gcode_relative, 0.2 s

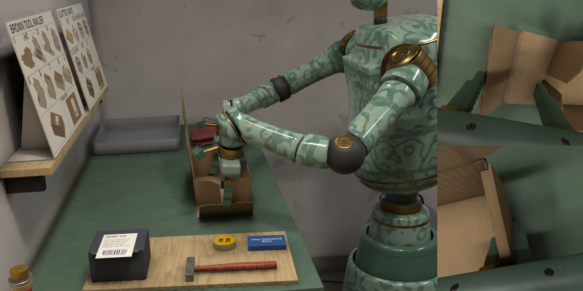R 571 -166 24, 36 0 -93, 1 -100 1, 9. L 552 207 81, 11 -25 -96, 0 -97 25, 70. Base. Camera 627 1682 641, -4 -96 -28, -100 6 -5

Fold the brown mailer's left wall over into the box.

T1 G91 G1 X0.0 Y0.0 Z0.0 A0.0 B0.0 C0.0 S0.0
T2 G91 G1 X0.0 Y22.2 Z-5.8 A-7.4 B0.0 C0.1 S69.2
